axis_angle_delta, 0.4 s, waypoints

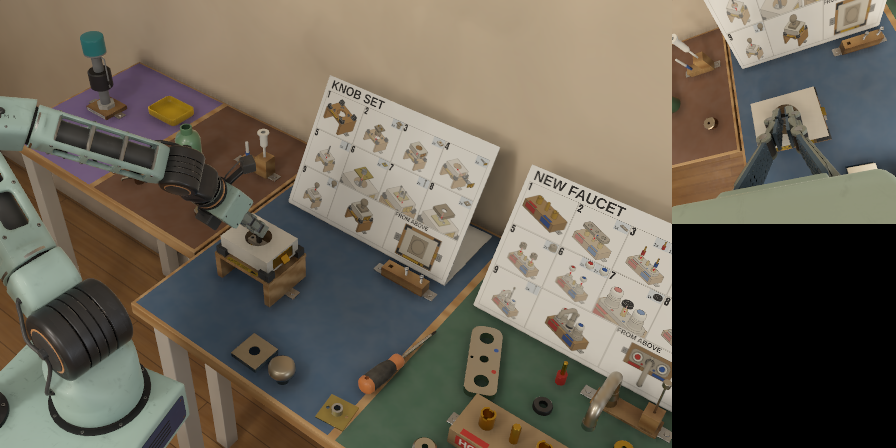R 502 2 939, 55 -13 -82, -24 -97 -1, 7. Base. Camera -475 -615 1963, 68 31 -66, 42 -91 1

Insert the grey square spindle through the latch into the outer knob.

position: 0.0 0.0 -0.1; rotation: -0.64 -0.75 0.17 0.1; gripper: 2.4
